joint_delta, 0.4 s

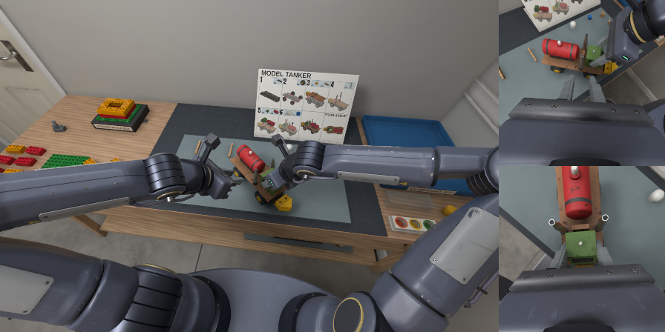R joints 22 45 62 118 103 -48 38, 436 -16 934, 32 32 -89, 70 -71 0, 49. L joints 85 19 113 138 118 -24 30, 371 92 1024, 55 -44 -71, -63 -78 0, 27. Torso joints 495. Base. Camera 46 9 1501, 61 8 -79, 12 -99 0

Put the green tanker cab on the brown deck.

R497501499498503496498515 L501501503500500498501500 B500500500
